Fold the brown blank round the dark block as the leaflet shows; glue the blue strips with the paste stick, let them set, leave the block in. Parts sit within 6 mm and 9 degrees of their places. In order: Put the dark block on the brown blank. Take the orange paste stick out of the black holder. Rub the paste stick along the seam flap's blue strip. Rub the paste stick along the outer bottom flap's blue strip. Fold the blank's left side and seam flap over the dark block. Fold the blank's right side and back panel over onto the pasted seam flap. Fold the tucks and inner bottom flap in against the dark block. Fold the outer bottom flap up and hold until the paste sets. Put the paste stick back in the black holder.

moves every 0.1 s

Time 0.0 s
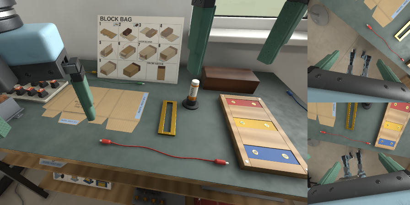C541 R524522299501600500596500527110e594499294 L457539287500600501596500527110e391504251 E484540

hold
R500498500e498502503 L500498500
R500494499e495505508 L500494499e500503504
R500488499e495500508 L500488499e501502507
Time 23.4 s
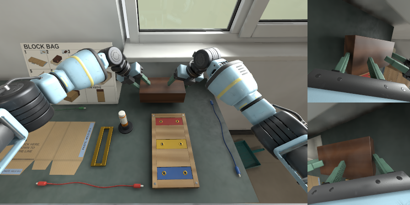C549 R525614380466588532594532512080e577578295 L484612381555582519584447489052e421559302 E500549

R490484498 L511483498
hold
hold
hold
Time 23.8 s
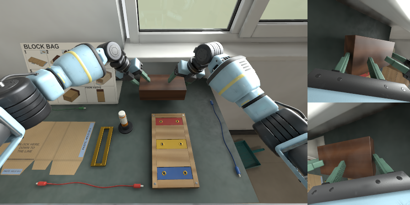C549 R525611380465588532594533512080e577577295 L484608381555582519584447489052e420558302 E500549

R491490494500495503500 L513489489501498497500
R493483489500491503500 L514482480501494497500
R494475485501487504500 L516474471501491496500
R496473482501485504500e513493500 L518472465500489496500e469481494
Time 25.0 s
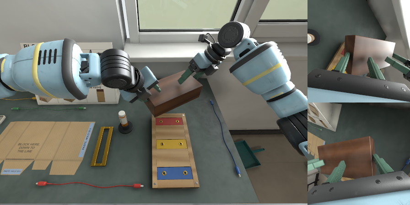C549 R530593361454588509574533558081e590572293 L496591342536582545578447534053e401541298 E500549

R494494475499482503500 L520491466502486497500
R494495475498483503500 L520491468502487496500
R494495475498483503500 L519491469502487497500e524497508
R493495475498483503500 L519492471502487497500e528495508
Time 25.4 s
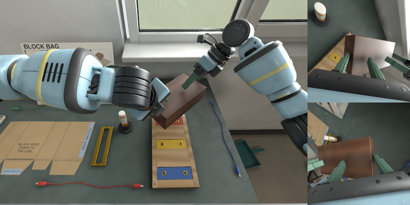C549 R531591353453588499560533573081e592572292 L502588327526582551569447550053e409540301 E500549

R494495477498486503500 L517492477503489497500
R494497481498489503500 L513494485503492497500
R493499487498493502500 L508496495
R493499492498496502500 L505496502
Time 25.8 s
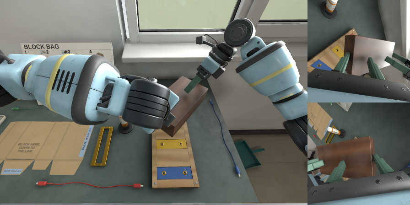C549 R531590349454588494552533579081e593572292 L505588320520582554564447556053e417539303 E500549

L504496505
hold
hold
B500501500
B500502501
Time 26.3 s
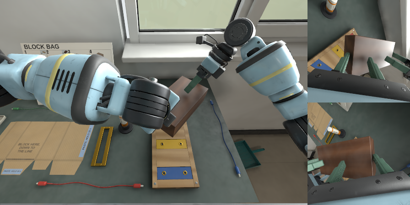C549 R531590349453588494552533579081e593572292 L505588319521582554564447556053e417539303 E500549

B500504502
B501505503
B501507503
B501508504
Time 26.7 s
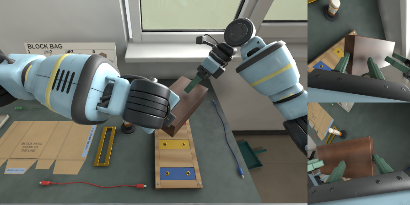C549 R531590349453588494552533579081e593572292 L505588319521582554564447556053e418539303 E500549

B500509504
B500510505
B501510505
B501510505
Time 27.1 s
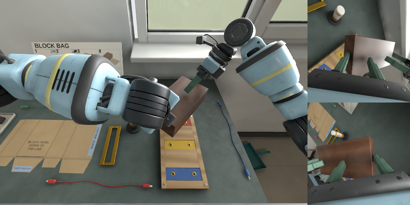C549 R531590349453588494552533579081e594572292 L505588320521582554564447556053e418539303 E500549

B501510505
B501510504
B501509504
B501508504
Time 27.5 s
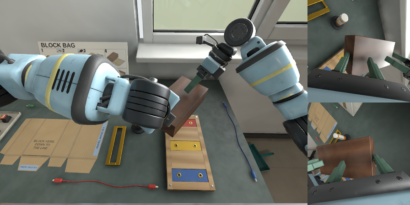C549 R531590349453588494552533579081e594572292 L505588319521582554564447556053e418539303 E500549

B501507504
B500506503
B500504502
B500503501
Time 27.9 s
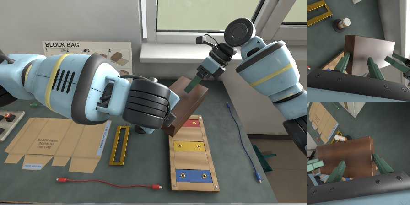C549 R531590349453588494552533579081e593572292 L505588319521582554564447556053e418539303 E500549

hold
hold
B500502501
B501504502
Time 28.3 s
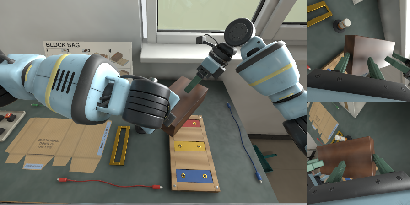C549 R531590349453588494552533579081e593572292 L505588319521582554564447556053e417539303 E500549

B501506503
B501507504
B500508504
B500509504
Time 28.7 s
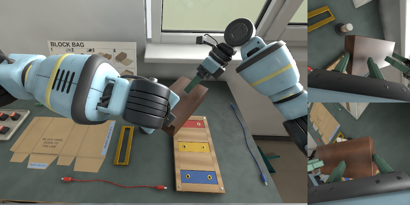C549 R531590349453588494552533579081e593572292 L505588319521582554564447556053e418539303 E500549

B501510504
B501510505
B501510505
B501510505
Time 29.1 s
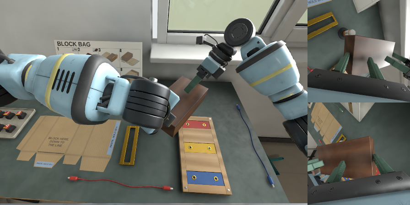C549 R531590349453588494552533579081e593572291 L505588319521582554564447556053e418539303 E500549

B501510505
B501509504
B501508504
B500507503
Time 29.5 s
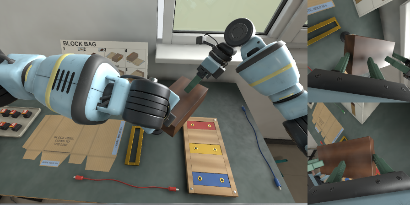C549 R531590349453588494552533579081e593572291 L505588319521582554564447556053e418539303 E500549

B500506503
B500504502
B501502501
hold
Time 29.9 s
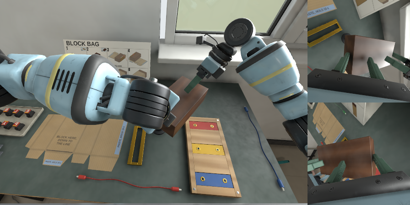C549 R531590349453588494552533579081e593572292 L505588319521582554564447556053e418539303 E500549

B500501501
B500503501
B500504502
B500506503
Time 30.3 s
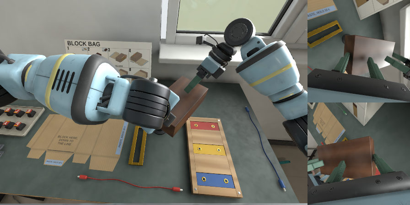C549 R531590349453588494552533579081e593572292 L505588319521582554564447556053e418539303 E500549

B501507504
B501508504
B501509504
B501510504
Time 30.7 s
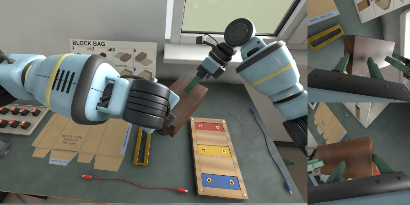C549 R531590349453588494552533579081e593572292 L505588319521582554564447556053e418539303 E500549

B501510504
B501510505
B501510505
B500510505
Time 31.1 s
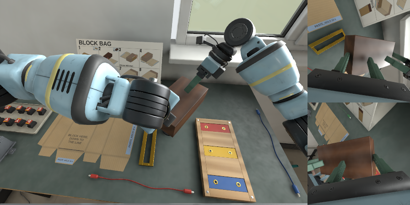C549 R531590349453588494552533579081e593572292 L505588319521582554564447556053e418539303 E500549

B500509505
B501508504
B501507503
B501506503
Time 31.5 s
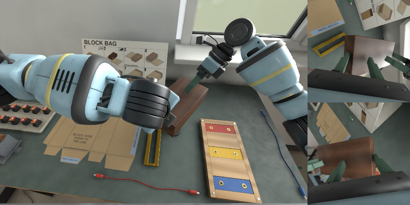C549 R531590349453588494552533579081e593572291 L505588319521582554564447556053e418539303 E500549

B500505503
B500504501
hold
B500501500
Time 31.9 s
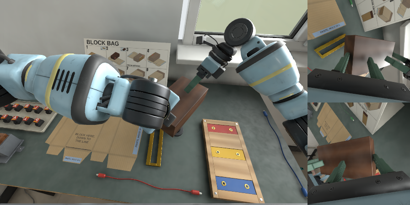C549 R531590349453588494552533579081e593572292 L505588319521582554564447556053e418539303 E500549

B500501501
B500503502
B501505503
B501507503
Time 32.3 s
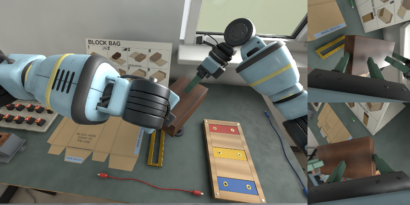C549 R531590349453588494552533579081e593572292 L505588320521582554564447556053e418539303 E500549

B501508504
B501508504
B501509504
B500510505
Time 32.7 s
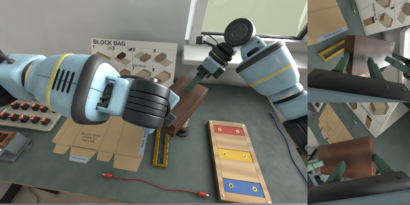C549 R531590349453588494552533579081e593572292 L505588319521582554564447556053e418539303 E500549

B500510505
B501510505
B501510505
B501510505
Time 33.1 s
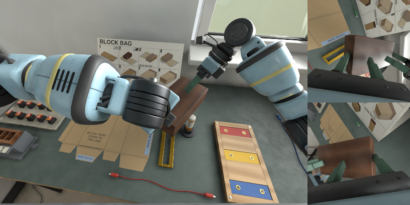C549 R531590349453588494552533579081e593572291 L505588319521582554564447556053e418539303 E500549

B501509504
B501508503
B501507503
B500505503
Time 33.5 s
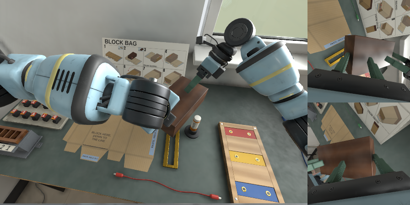C549 R531590349453588494552533579081e593572292 L505588319521582554564447556053e418539303 E500549

B500503502
B500502501
R494499493
B500501500
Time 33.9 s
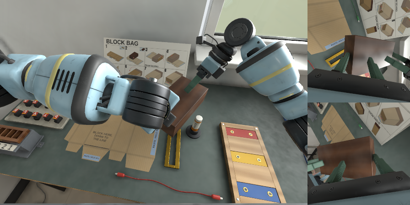C549 R531590349453588494552533579081e593572292 L505588319521582554564447556053e418539303 E500549

B500503501
B501505502
B501506503
L503497506 B501507504
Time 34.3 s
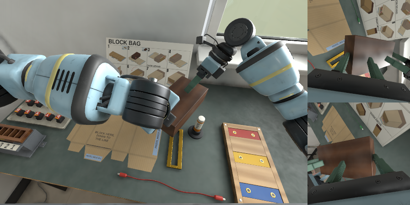C549 R531590349453588494552533579081e593572291 L505588319521582554564447556053e418539303 E500549

B500508504
B500509504
B501510505
B501511505
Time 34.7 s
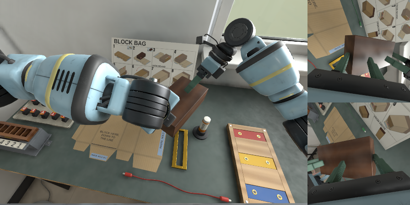C549 R531590349453588494552533579081e594572292 L505588319521582554564447556053e418539303 E500549

B501511505
B501510505
B501509505
B501508504
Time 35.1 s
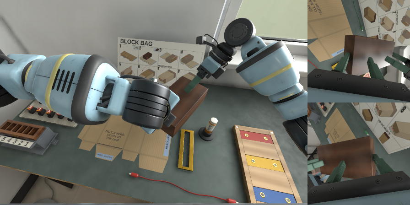C549 R531590349453588494552533579081e593572292 L505588319521582554564447556053e418539303 E500549

B501508503
B500507503
B500505503
B500503502
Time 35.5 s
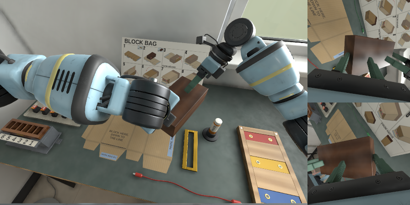C549 R531590349453588494552533579081e593572292 L505588319521582554564447556053e418539303 E500549

B500502501
hold
B501502501
B501503501
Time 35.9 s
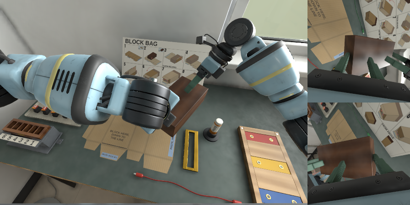C549 R531590349453588494552533579081e593572292 L505588319521582554564447556053e418539303 E500549

B500505502
B500506503
B501507504
B501508504
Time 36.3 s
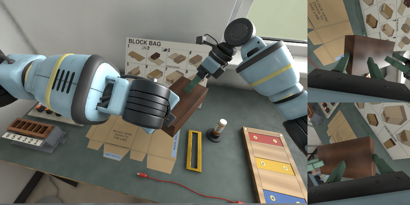C549 R531590349453588494552533579081e593572292 L505588319521582554564447556053e418539303 E500549

B501510504
B501510505
B501510505
B501510505
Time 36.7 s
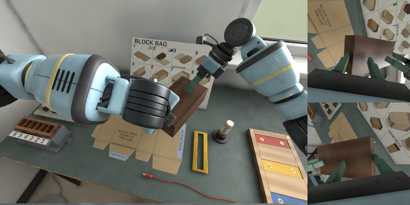C549 R531590349453588494552533579081e594572292 L505588319521582554564447556053e418539303 E500549

B501510504
B500510504
B500509504
B501508504
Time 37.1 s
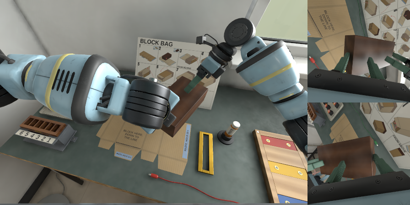C549 R531590349453588494552533579081e594572292 L505588319521582554564447556053e418539303 E500549

B501506503
B500505503
B500503502
hold
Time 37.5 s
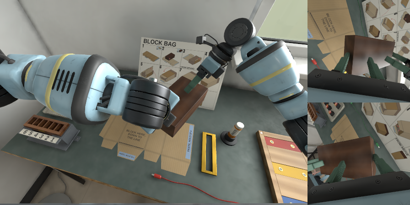C549 R531590349453588494552533579081e593572292 L505588319521582554564447556053e418539303 E500549

B500501500
B500502501
B501503502
B501504502
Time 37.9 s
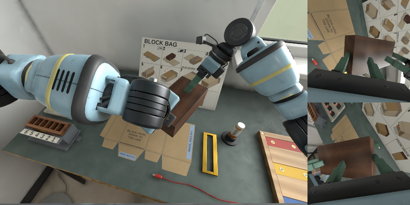C549 R531590349453588494552533579081e593572292 L505588319521582554564447556053e418539303 E500549

B500506503
B500508503
B501509504
B501509504
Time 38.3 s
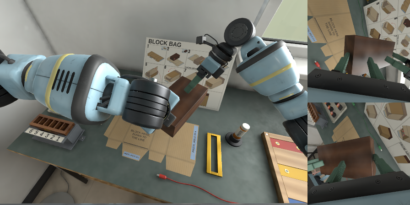C549 R531590349453588494552533579081e594572292 L505588319521582554564447556053e418539303 E500549

B501510505
B501510505
B501510505
B501510505
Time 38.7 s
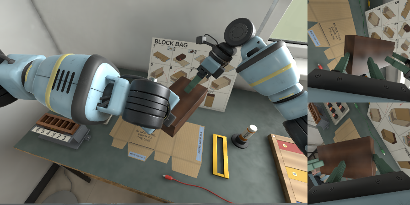C549 R531590349453588494552533579081e594572292 L505588319521582554564447556053e418539303 E500549

B501510505
B501509504
B500508504
B500507503
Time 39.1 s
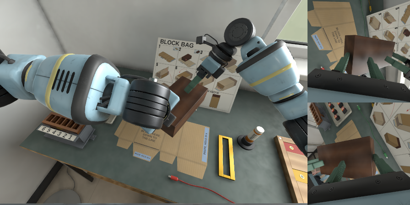C549 R531590349453588494552533579081e593572291 L505588319521582554564447556053e418539303 E500549

B500505503
B501504502
hold
hold
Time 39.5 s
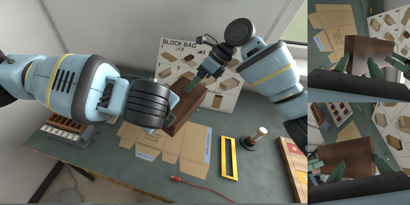C549 R531590349453588494552533579081e593572292 L505588319521582554564447556053e418539303 E500549

B500501500
B500503501
B500504502
B500506503
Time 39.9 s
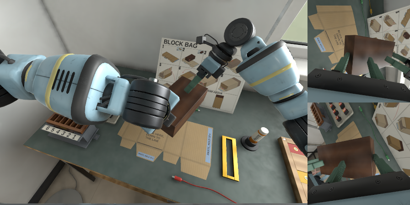C549 R531590349453588494552533579081e593572292 L505588319521582554564447556053e418539303 E500549

B501507504
B501508504
B501509504
B501510504
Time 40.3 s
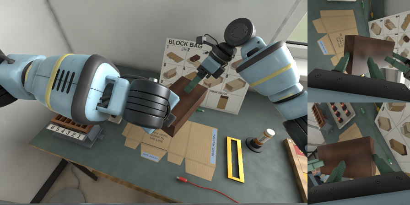C549 R531590349453588494552533579081e593572291 L505588319521582554564447556053e418539303 E500549

B501510505
B501510505
B500510505
B500510505
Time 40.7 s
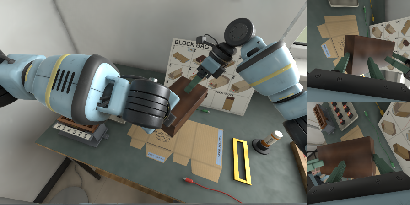C549 R531590349453588494552533579081e593572291 L505588319521582554564447556053e418539303 E500549

B501510505
B501508504
B501507503
B501506502
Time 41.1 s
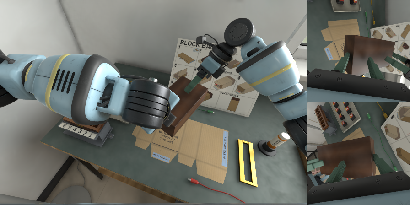C549 R531590349453588494552533579081e593572291 L505588319521582554564447556053e418539303 E500549

B500504502
B500502502
hold
B500503501
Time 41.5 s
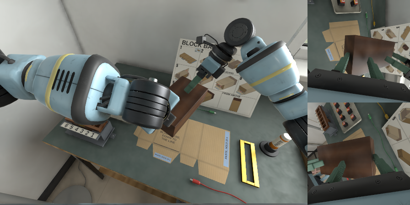C549 R531590349453588494552533579081e593572292 L505588319521582554564447556053e417539303 E500549

B500504501
hold
hold
hold
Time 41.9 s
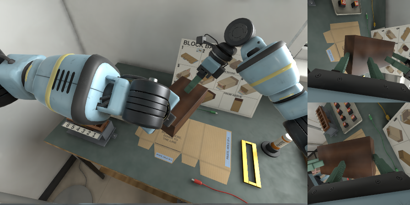C549 R531590349453588494552533579081e593572292 L505588319521582554564447556053e418539303 E500549

hold
hold
hold
hold
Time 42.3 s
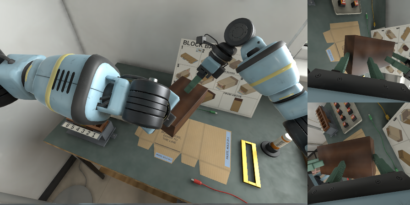C549 R531590349453588494552533579081e593572292 L505588319521582554564447556053e418539303 E500549

hold
R493507496498493502500 L507505505503496497500
R492516498498489502500 L510513504503492497500
R492521499497488502500 L512518504503490498500e520521503
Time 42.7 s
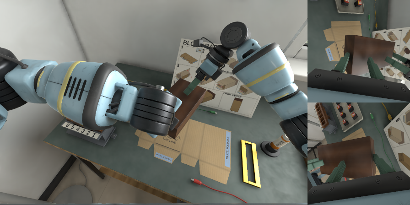C549 R531594350454588490546533583081e591573292 L507592319517582555559447561053e421542303 E500549

R493522499497488502500 L513518504504490498500e522530501
R492521499498487502500 L512518504504490498500e520534499
R492522499498487502500 L512520504503490498500e520534498
R492523499498487502500 L512521505503490498500e520527497
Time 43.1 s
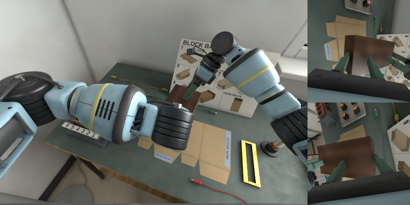C549 R530603352456588483532533589080e587573294 L511602318508582557549447569053e430555303 E500549

R493526498497488502500 L512522505504490498500e519520496
R493528497498490502500 L510524506504492498500e515521495
R494530496498492502500 L507527506503494498500e509531492
R495526495497494501500 L504522506e503530492
